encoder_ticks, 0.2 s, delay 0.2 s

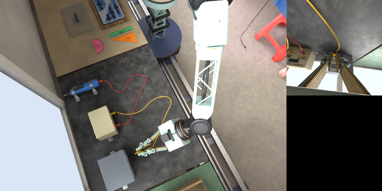R joints 18 75 66 108 -50 -53, 951 -557 65, -1 -76 -64, 100 -1 -1, 12. Torso joints 224. Camera 1005 -569 1045, -30 13 -94, 40 92 0
2252,2899,2799,3274,1477,1448,12,224

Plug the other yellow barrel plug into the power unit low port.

2259,2904,2798,3250,1484,1463,0,224
